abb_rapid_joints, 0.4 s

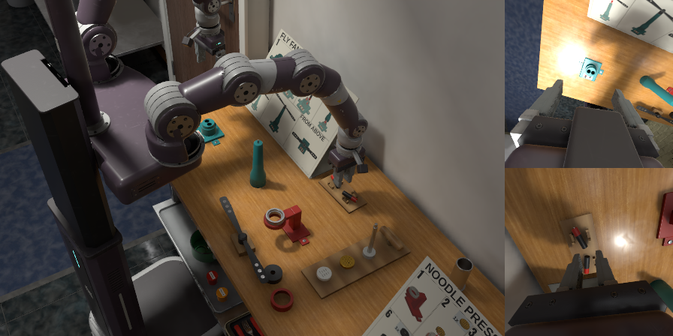R joints 15 76 12 61 0 31 -97, 526 -316 873, -1 0 -100, -99 15 1, 27. L joints -3 26 25 108 0 22 3, 410 171 1058, 0 0 -100, 0 -100 0, 94. Torso joints 879. Base. Camera -392 -1046 2121, 43 54 -72, 78 -62 0
T_ROB_R: MoveAbsJ [15.3,75.5,12.3,61.4,0.2,31.0,-96.9], vmax, fine, tool0;
T_ROB_R: g_MoveTo 26.7;
T_ROB_L: MoveAbsJ [-2.8,25.7,24.6,107.6,0.0,22.0,2.8], vmax, fine, tool0;
T_ROB_L: g_MoveTo 94.0;
Set_torso [879.0];
Set_base [0.0,0.0,0.0];

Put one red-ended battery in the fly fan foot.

T_ROB_R: MoveAbsJ [15.8,82.0,10.8,55.4,0.4,31.4,-100.0], vmax, fine, tool0;
T_ROB_L: MoveAbsJ [-2.8,25.7,24.6,107.6,-0.1,22.1,2.9], vmax, fine, tool0;
Set_base [0.1,0.1,0.0];
